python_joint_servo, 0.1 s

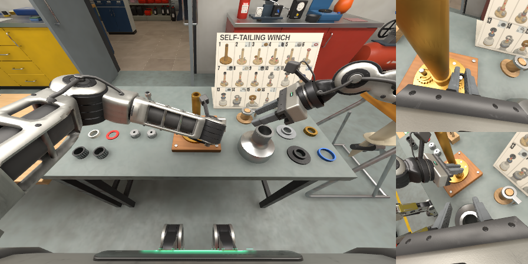R joints 102 73 -108 118 -72 46 -28, 428 -193 175, 27 58 -76, 90 -43 -1, 49. L joints 81 6 -109 97 -154 82 107, 506 -36 77, 79 0 -62, 0 -100 -1, 12. Torso joints 380. Base. Head 0 50. Camera 117 0 469, 64 0 -77, 0 -100 0
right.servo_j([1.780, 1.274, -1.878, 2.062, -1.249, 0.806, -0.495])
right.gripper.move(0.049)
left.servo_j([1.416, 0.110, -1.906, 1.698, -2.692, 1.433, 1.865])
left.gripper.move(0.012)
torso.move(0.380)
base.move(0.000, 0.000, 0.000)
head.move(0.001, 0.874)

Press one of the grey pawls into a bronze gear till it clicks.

left.servo_j([1.406, 0.108, -1.911, 1.689, -2.702, 1.427, 1.869])
left.gripper.move(0.000)
